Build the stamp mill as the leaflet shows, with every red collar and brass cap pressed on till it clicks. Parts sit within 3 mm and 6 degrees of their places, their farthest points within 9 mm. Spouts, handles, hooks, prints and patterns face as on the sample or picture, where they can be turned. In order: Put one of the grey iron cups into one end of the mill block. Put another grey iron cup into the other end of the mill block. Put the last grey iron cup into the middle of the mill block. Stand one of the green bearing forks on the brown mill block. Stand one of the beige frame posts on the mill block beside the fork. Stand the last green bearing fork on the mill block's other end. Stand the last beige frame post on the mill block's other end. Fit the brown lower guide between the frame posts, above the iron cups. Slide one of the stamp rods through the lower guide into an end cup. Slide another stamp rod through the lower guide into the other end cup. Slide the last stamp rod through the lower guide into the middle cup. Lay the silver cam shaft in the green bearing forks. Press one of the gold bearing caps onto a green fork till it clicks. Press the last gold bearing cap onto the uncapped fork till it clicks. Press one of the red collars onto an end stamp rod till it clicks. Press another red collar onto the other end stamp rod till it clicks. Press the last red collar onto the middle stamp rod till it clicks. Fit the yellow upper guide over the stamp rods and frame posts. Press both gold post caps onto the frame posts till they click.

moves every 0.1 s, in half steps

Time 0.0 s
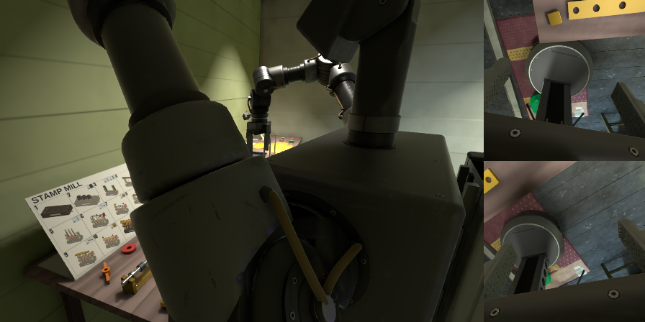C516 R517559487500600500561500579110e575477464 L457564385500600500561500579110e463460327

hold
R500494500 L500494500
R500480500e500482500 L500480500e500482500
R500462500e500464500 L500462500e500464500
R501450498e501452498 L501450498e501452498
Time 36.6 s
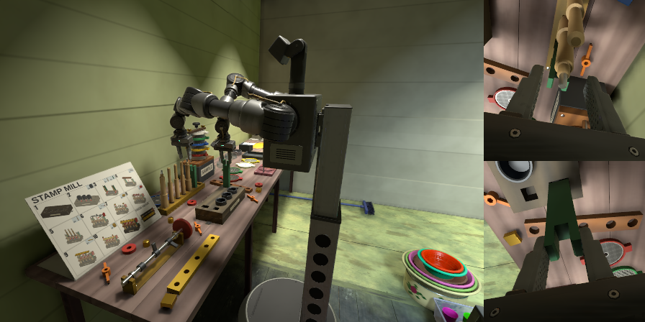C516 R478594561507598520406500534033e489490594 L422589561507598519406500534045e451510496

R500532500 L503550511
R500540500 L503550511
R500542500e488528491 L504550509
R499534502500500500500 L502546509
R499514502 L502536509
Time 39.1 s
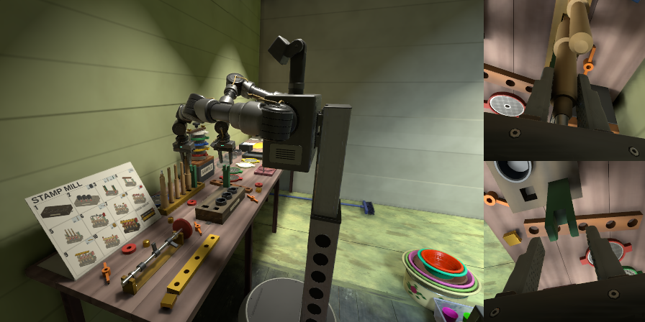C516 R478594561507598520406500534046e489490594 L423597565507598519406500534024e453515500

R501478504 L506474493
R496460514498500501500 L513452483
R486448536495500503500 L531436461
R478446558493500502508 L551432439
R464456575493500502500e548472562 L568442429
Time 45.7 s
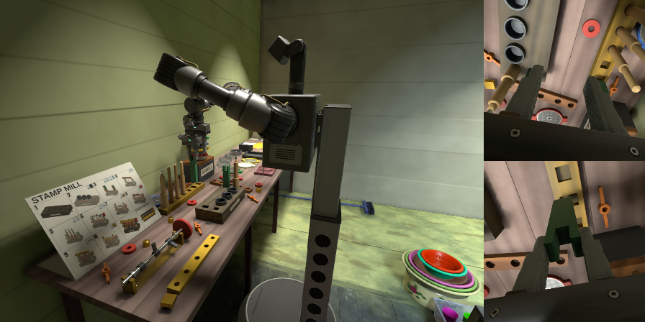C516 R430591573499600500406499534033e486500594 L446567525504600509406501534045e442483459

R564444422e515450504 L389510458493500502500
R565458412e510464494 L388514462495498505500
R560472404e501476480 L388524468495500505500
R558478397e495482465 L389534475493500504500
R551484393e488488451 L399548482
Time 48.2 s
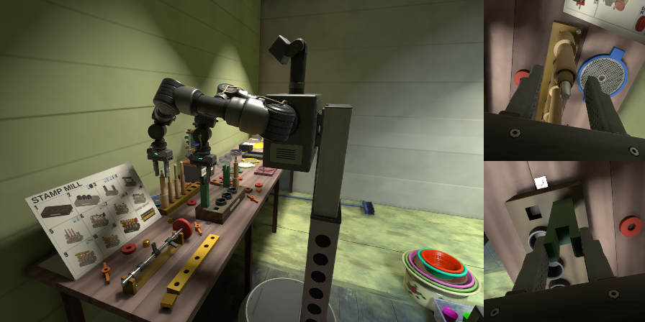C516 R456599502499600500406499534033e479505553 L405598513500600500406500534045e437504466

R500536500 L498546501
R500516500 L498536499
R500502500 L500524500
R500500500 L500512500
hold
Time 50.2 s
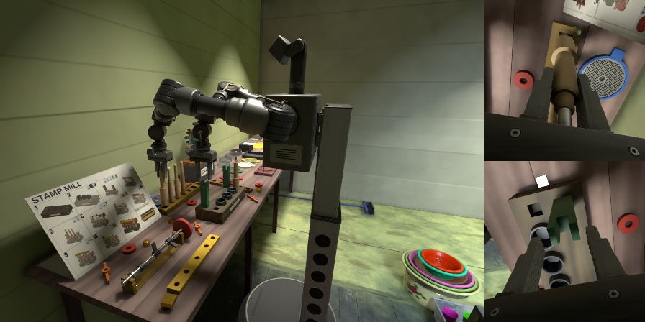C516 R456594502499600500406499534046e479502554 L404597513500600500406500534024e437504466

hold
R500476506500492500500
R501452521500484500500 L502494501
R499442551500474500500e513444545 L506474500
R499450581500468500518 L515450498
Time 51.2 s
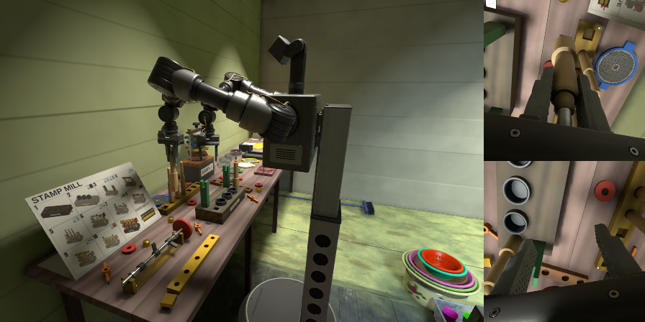C516 R458583537499600500401499488064e486489583 L422574509500600500406499534024e439487454

R523522609502464501500e529496586 L586424479e525432461
R526526604500466500500e531502585 L586424479e530432466
R531530603501466498500 L591426478e530438466
R534538598501464498500 L595438478e527452468
R534546592500464500500 L597450476
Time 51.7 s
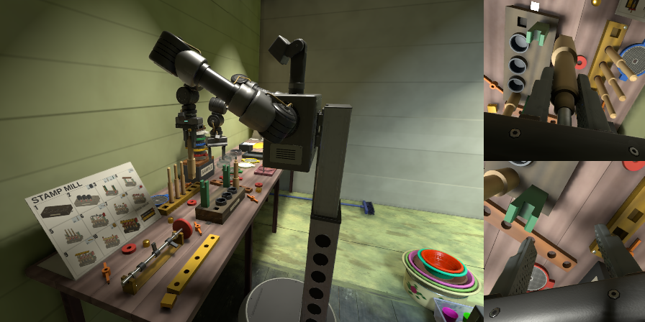C516 R466592564500600500410500457064e494490605 L445557503499600500406499534024e446472444

R535556586500464500500 L600472473
R536566582500464500500 L600494475
R536574574500464500500 L586530479
R537580570502464501500e528570559 L566560484
R535584563502464501500e533586563 L542590490
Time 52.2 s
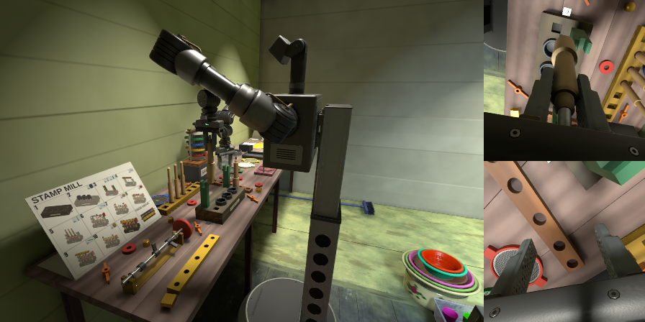C516 R475610583500600500428500430064e502503623 L466562498500600500406499534024e446471442

R532586558500464500500e534588552 L522604495
R527588548500466500500e529580539 L516608496
R523584537500470500500e527580532 L514596495
R517568521500476500500 L512576495
R510546511500484500500 L507550498
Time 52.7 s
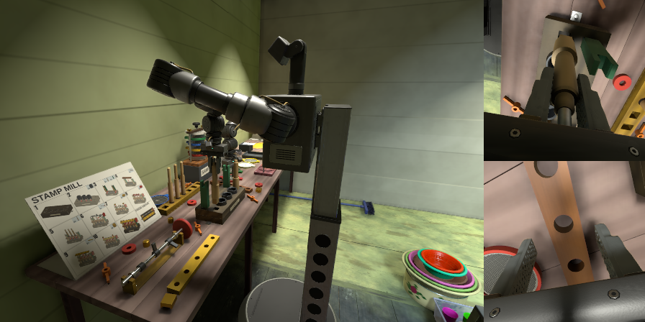C516 R481630593500600500449500414064e510524633 L470587497500600500406500534024e438489452

R501522502501492502500 L502524499e496514514
R500508500
R501500498500500500500 L500498500
hold
hold
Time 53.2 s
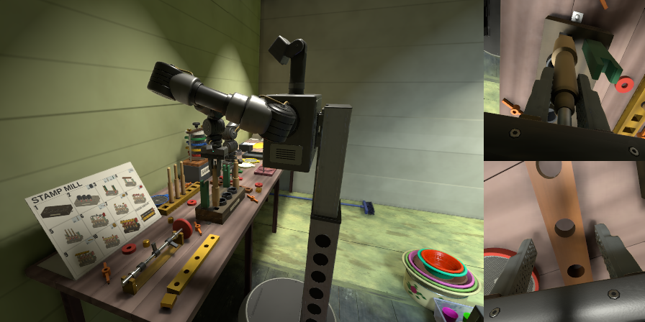C516 R481632593500600500451500413064e510526633 L470588497500600500406500534024e438491454

R500506500 L500510500
R500514500 L501522498
R500524500 L501528498
R499528498 L500526500
R499530498 L500532500
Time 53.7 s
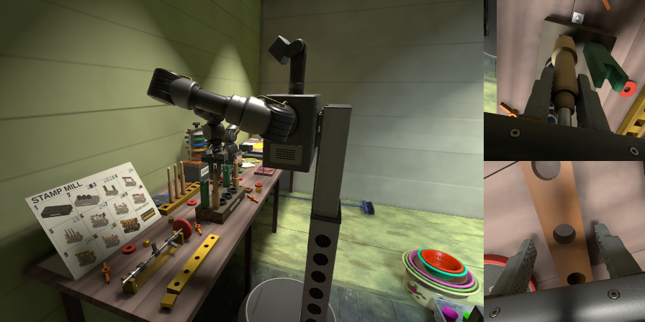C516 R481638593500600500451500413064e509529632 L470594497500600500406500534024e436495455

R500528500 L500540500
R499524502 L500542500
R500520500 L500536500
R498516499 L500518500
R498510499 L501500498
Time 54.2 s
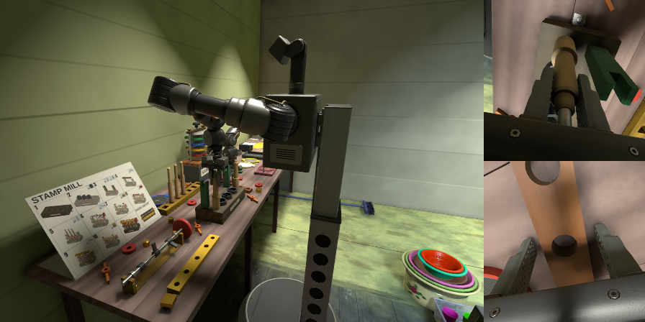C516 R481643593500600500451500413064e509533631 L470600497500600500406500534024e435501457

hold
hold
L500498500
R502500501500500500467 L500500500500500500513
hold
hold
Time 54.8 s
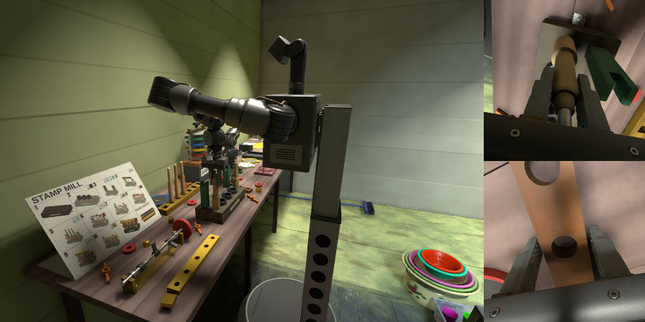C516 R481643593500600500451500413044e509534631 L470600497500600500406500534027e435501457

hold
hold
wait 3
R501474498 L500482500
R499444496 L500464500
R498412491500504500500 L500442500
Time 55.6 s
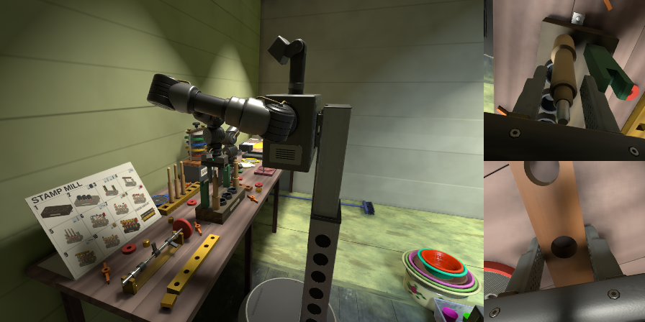C516 R481638593500600500451500413043e509530632 L470596497500600500406500534037e436498456

R502396486500508500500 L502430499e519432484
R501386482500510500500 L501422498
R501384482500512500500 L498422501
R501386482501512498500e507416498 L481428508
R498384483501510498500e508410492 L464434517
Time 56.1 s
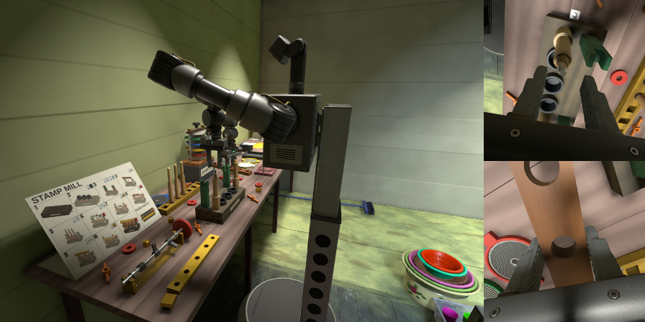C516 R481610589499600500443500418043e511511633 L469577497500600500406500534037e441482449

R498384483501508498500e511414490 L446448525
R499386479500510500500e515418490 L436462531
R501390473500516500500e513420483 L429476535
R500394463500522500500e507424473 L424484536
R499412448500530500500e495434465 L422492535
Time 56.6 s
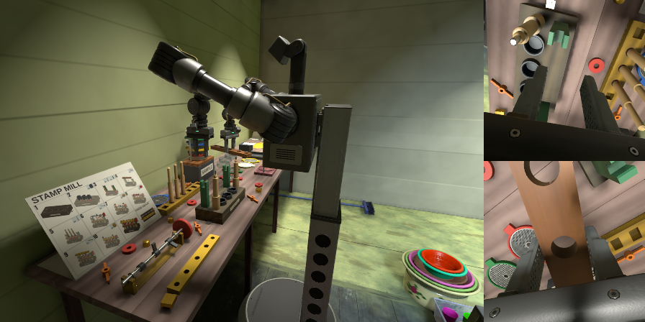C516 R481581583499600500433500426043e514490629 L452568506501600500406501534037e443478448

R500434438499536498500e484450459 L422500535
R499454434499540498500 L422504535
R499468434500540500500 L424508536
R499478434500540500500 L424510538
R499484434500538500500 L424512536
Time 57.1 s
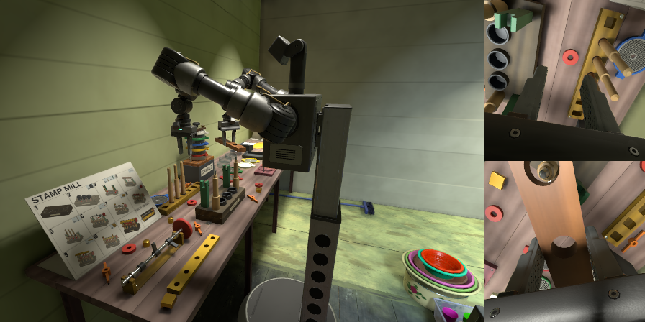C516 R481569566500600501412500453043e508480617 L432569515501600500406501534037e442481457

R499488434500538500500 L427520534
R501490434500540500500 L427526534
R501494434498540499500 L431536534
R501498434498540499500e473492447 L436544531
R498502435500538500500 L452548525
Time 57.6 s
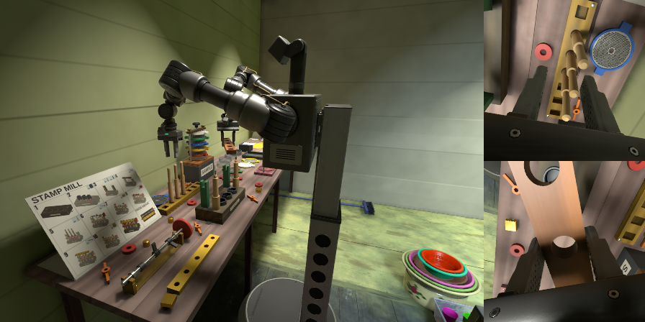C516 R481567549500600500401500487043e500478604 L414576524501600500406501534037e443489471

R498504435499540502500 L466548518
R501510434499540502500 L481540508
R501518434500538500500 L491530504
R500532436500538500500 L498516501
R500542444498534499500
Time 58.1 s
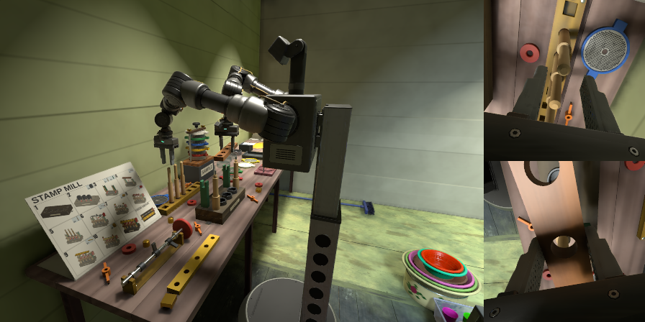C516 R481572532500600501403500523043e491481588 L409585526500600500406500534037e442497476

R500544461498524499500
R499538479499512502500
R502522494499504502500
hold
hold
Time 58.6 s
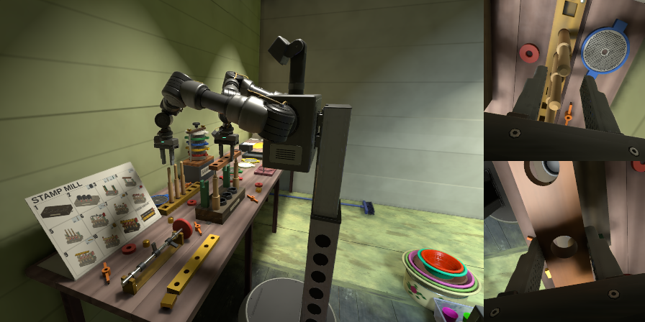C516 R481580527500600500406499534043e486487583 L409585526500600500406500534037e442497476

hold
R499514498 L500508500
R499532498 L500518500
R498544499e487530493 L500528500
R498548501e487530493 L500532500
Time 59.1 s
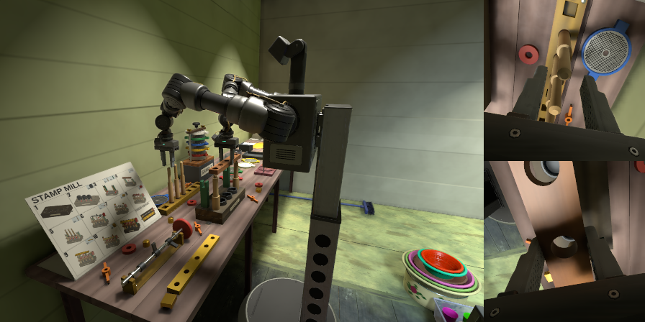C516 R480585526499600500406499534043e485491582 L409588526500600500406500534037e442499476

R500552500 L502534501
R502556499 L502534501
R500564500 L500534500
R500570500 L501534498
R500570500 L500534500
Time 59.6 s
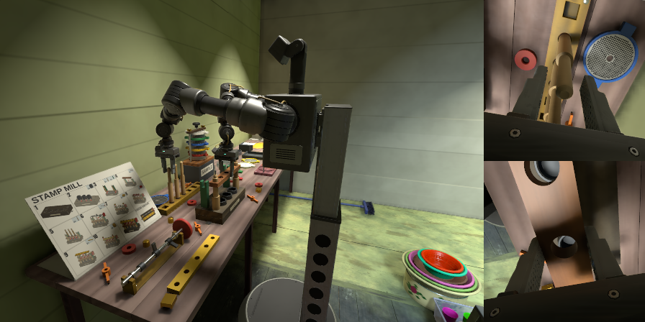C516 R480601526500600500406500534043e481504580 L409597526500600500406500534037e441505477

R500566500 L500534500
R500550500 L500528500
R500534500 L500522500
Re499506498 L502516501
R500502500 L502512501
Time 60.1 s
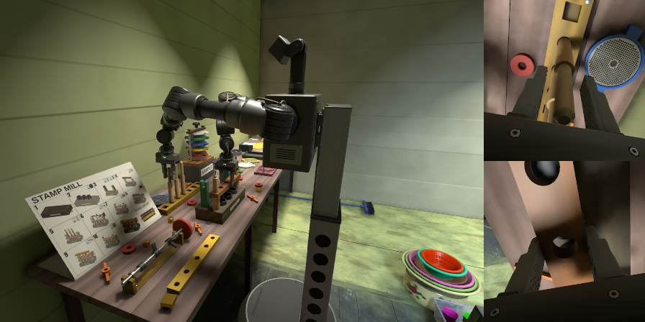C516 R480612526499600500406500534043e479513579 L409604526500600500406500534037e440510478

R500500500 L500508500
hold
hold
R500502500500500500513 L500498500500500500463
hold
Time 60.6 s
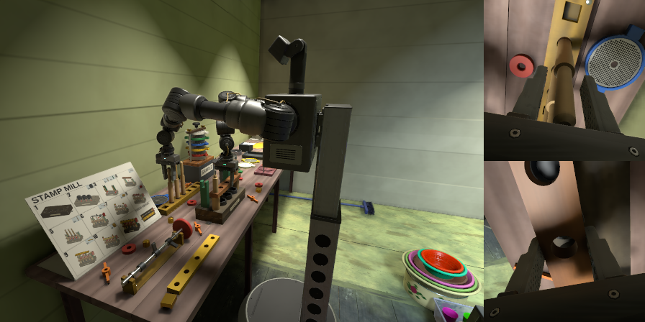C516 R480612526500600500406500534043e479513579 L409605526500600500406500534031e440510478

hold
R500500500
R500496500 L500498500
R500482500 L502480501
R502468501 L502460501
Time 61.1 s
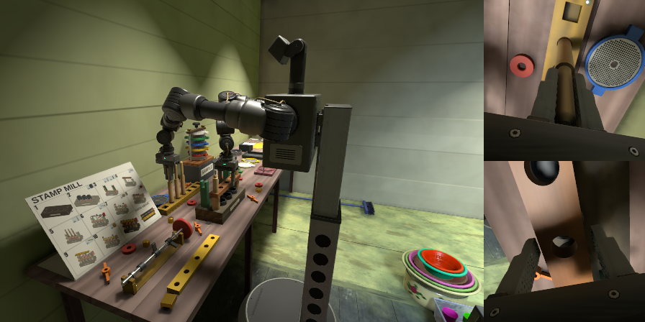C516 R480611526500600500406500534056e479512579 L409604526500600500406500534015e440509478

R502464501 L500452500
R502470501 L501460498
R500482500 L501476498
L500492500
hold
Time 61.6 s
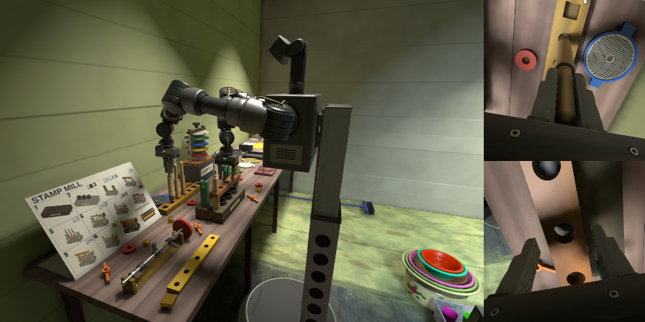C516 R480605526499600500406500534056e480507580 L409596526500600500406500534015e441504477

hold
R498474506500502500500 L505472495500506500500
R495448517 L513444489500514500500
R485428542500504500500 L528418479499522502500
R473426561500506500480e534438561 L547410469500528500500
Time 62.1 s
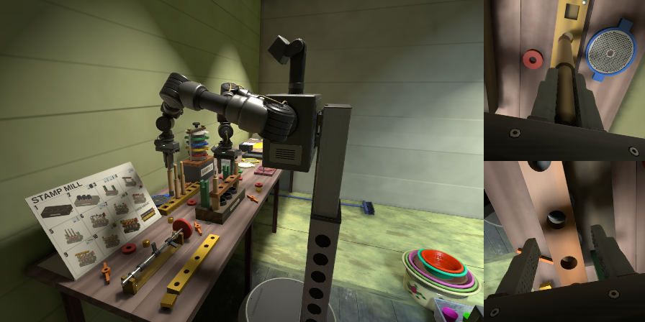C516 R479596531500600500406500535056e483500585 L412587524500600500410500543015e441496472

R461432579500506500500e541442573 L558408460500530500500
R448444586500506500500e540456567 L567414458501532498500
R435454582501506498500 L575420458499532498500
R424460577500506500500 L583426460498530499500e525428445
R413466564502506501500 L590432464500530500500e528434449
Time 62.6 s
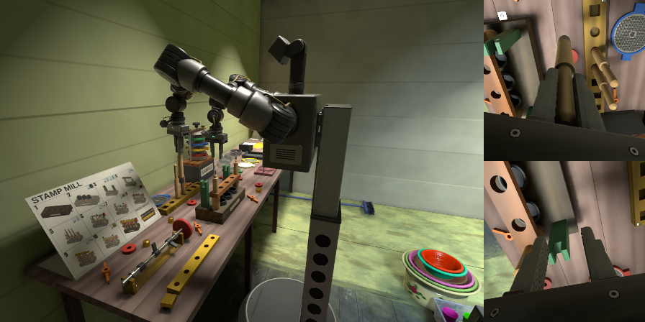C516 R464582551500600500409500541036e492490601 L429565514499600500425500566015e445476456

R402468549502506501500 L597438468501532498500e527444453
R393472528502506501500 L604450474499532498500e526454465
R388478510501508502500 L608466481499530498500e524462481
R387490491501508502500 L612490492501530498500e518476501
R388502479500506500500 L614510501501530498500
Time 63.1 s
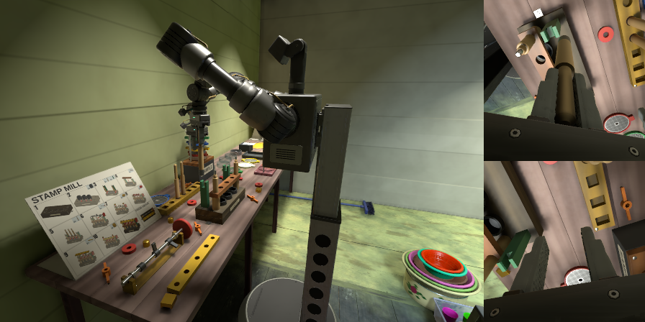C516 R437575558500600500411500546036e488489590 L456555508499600500446499584015e451465448

R397524469500506500500 L604534507499530498500
R414542467501506502500 L586552510499528498500
R443550474 L558554509501522498500
R471544486501502502500 L529544508500514500500
R489526493 L511524505500508500500
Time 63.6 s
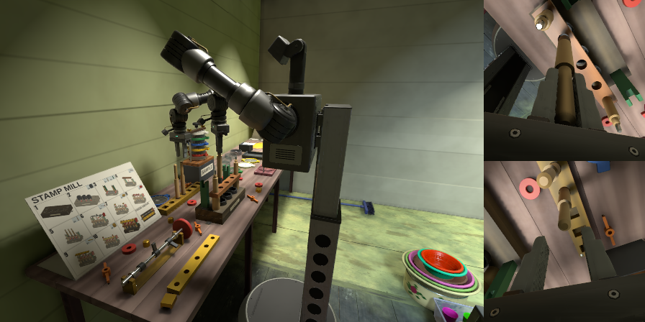C516 R418584552500600500413500550036e479502566 L474566510500600500465500594015e450469459

L506508502
R501500498
hold
hold
hold
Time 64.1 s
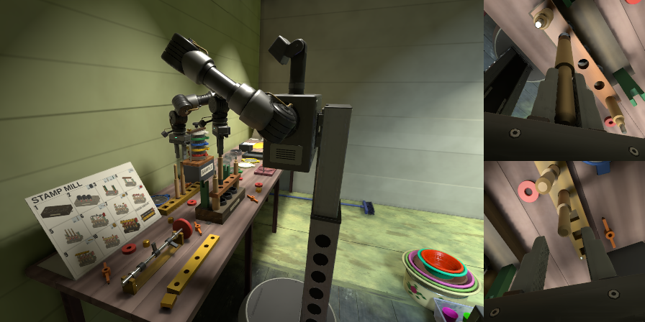C516 R418585552500600500413499550036e479503565 L475567510500600500466500594015e450470460

R500512500 L498512499
R500522500 L498522499
R501534498 L501528498
R498538499 L500530500
R500540500 L500546500e489528520
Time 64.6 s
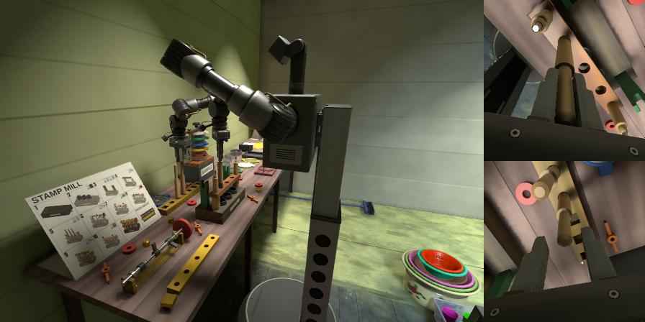C516 R418591552500600500413500550036e478507565 L474572509500600500466500594015e447474462

R500540500 L500560500
R500540500 L500572500
R500540500 L500576500
R500536500 L500570500
R500532500 L500560500
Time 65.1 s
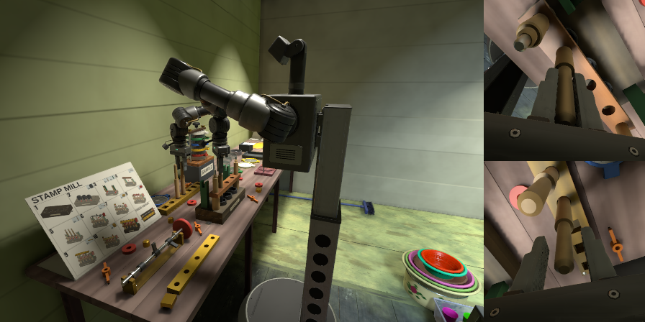C516 R418602552500600500413500550036e477514565 L474590510500600500466500594015e443488469

R500522500 L502544501
R502516501 L501528498
L501512498
hold
hold
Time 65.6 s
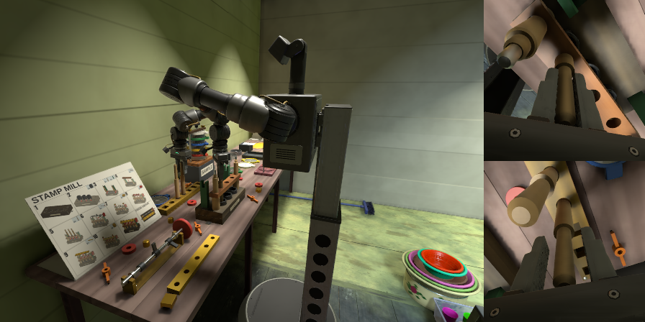C516 R418605552500600500413499550036e477517565 L474597510500600500466500594015e441493471

R500500500500500500464 L500504500501500498513
hold
hold
hold
R500500500
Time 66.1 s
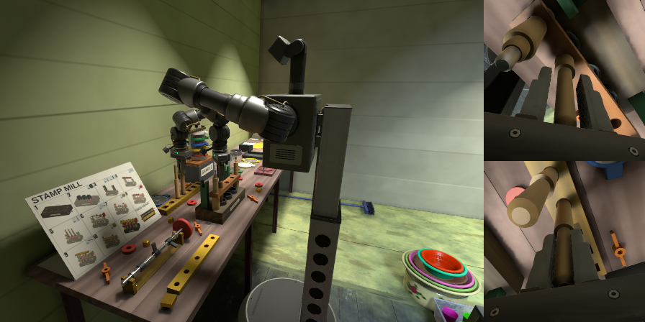C516 R418605552500600500413499550015e477517565 L474597510500600500466500594028e441494471

hold
R500496500 L500496500
R500480500 L500478500e509474498
R500460500 L500460500
R501454498 L502456499
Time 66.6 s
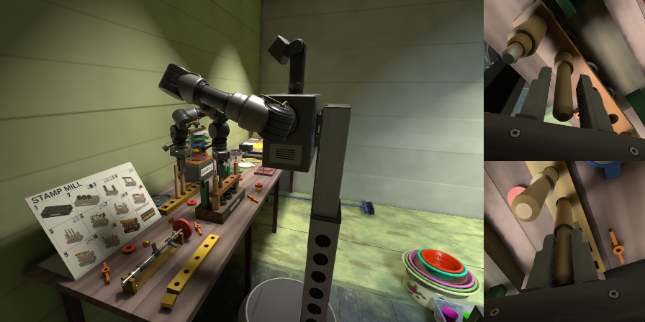C516 R418602552500600500413500550015e477514565 L474593510500600500466500594028e442489470

R502460499 L502462499
R500474500 L500478500
hold
L499500502
R500500500
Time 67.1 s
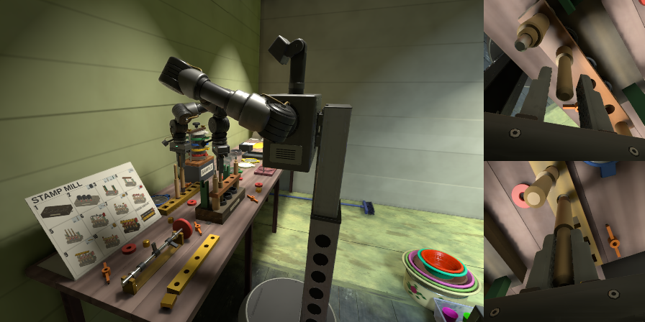C516 R418596552500600500413499550015e478511565 L474588510501600500466500594028e443486468

hold
hold
R502498499 L502500499
R502498499 L502500499
hold
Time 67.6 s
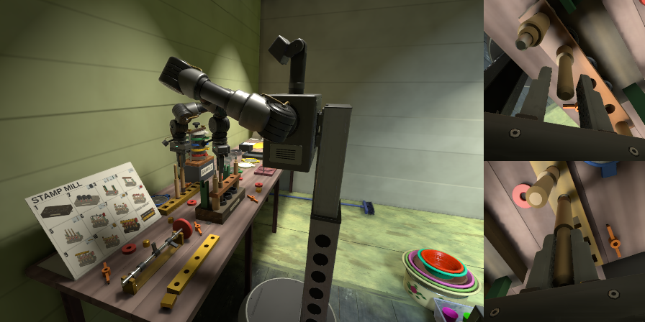C516 R418596551500600500413499550015e478511566 L474588509501600500466500594028e443485468

hold
R506476500500502500500 L502478501
R515450498500506500500 L501454498
R536428495500510500500e517432546 L496432493
R560420491500512500500e524422564 L490422483
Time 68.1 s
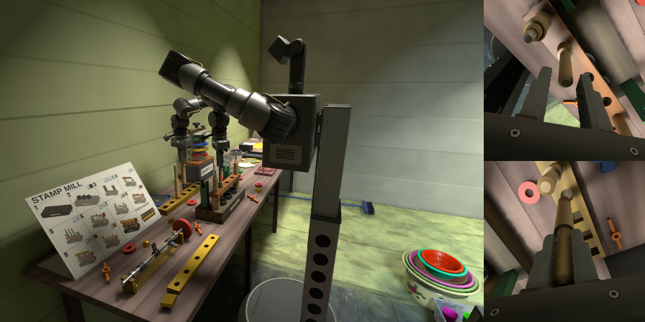C516 R421588551500600500415499553015e479503570 L474580509501600501466500594028e445479464

R577420491500512500500e533418571 L477426463
R586428490498512499500e536422566 L461438444498500501522
R590436489499512498500e540430560 L447456426
R592440487499512498500e543430549 L440470420
R597446486501512498500e543438542 L441482418
